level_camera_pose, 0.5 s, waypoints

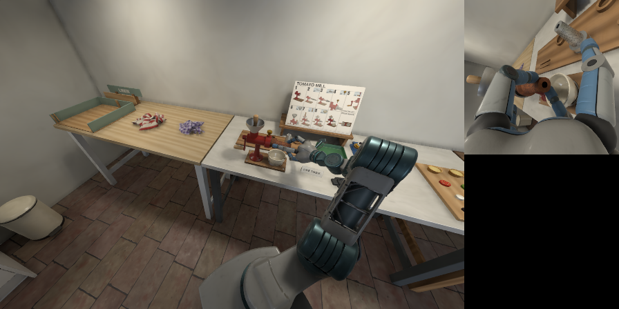R 311 524 670, -41 32 85, -14 90 -40, 22, tips 0 -21 155, 98 0 156, 0 20 156, -98 0 156. Base. Camera 674, 0 66 75, 100 0 0
R578631418459532585486590460022t500500500i500500500m500500500r500500500 B500500500

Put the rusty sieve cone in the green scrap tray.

R615627407464543583504589456008t500527484m500460470
